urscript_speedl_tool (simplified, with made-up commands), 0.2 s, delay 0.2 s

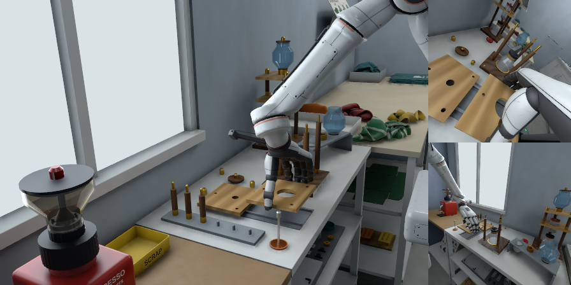R 176 522 1087, 0 100 0, 51 0 86, 136, tips 22 -30 168, 30 157 172, 6 156 174, -17 156 170, -40 147 145. Base. Camera 593, -1 31 95, 100 5 0

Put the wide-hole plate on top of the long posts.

speedl(in_tool([0.007, 0.018, -0.234, -0.04, 0.01, 0.00]), a=5)
rq_move(0)
set_thumb([0.000, 0.000, 0.000])
set_index([0.000, 0.000, 0.000])
set_middle([0.000, 0.000, 0.000])
set_ring([0.000, 0.000, 0.000])
set_little([0.000, 0.000, 0.000])
set_base([0.000, 0.000, 0.00])
